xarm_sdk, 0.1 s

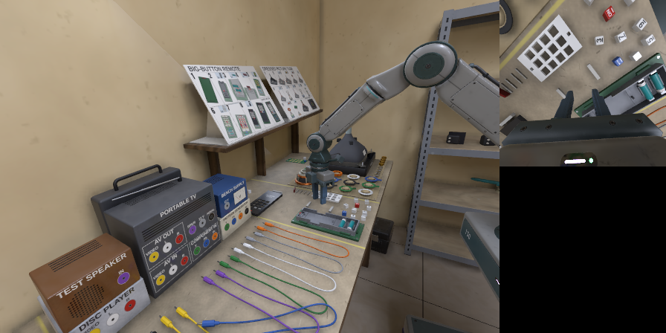R 598 -112 49, -1 0 -100, -73 68 1, 35. Base. Camera 465 689 479, 44 -84 -33, -90 -43 -9
arm.set_servo_cartesian([597.6, -112.3, 49.5, 179.5, -0.1, -133.0])
arm.set_gripper_position(271)
base.move(0.0, 0.0, 0.0)

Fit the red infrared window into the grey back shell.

arm.set_servo_cartesian([639.5, -154.8, 48.4, 179.5, -0.1, -146.0])
